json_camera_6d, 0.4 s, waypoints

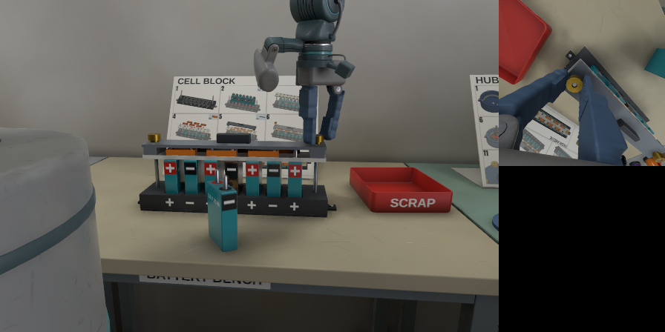R 124 -57 741, 0 97 25, -93 10 -37, 24. Base. Camera 1079, -1 -97 -25
{"arm": {"position": [0.124, -0.057, 0.741], "rotation": [0.379, 0.227, -0.897, -0.926, 0.096, -0.366], "gripper": 0.024}, "base": [0.000, 0.000, 0.000]}

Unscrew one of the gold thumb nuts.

{"arm": {"position": [0.133, -0.055, 0.733], "rotation": [0.973, 0.053, -0.225, -0.231, 0.243, -0.942], "gripper": 0.000}, "base": [0.000, 0.000, 0.000]}
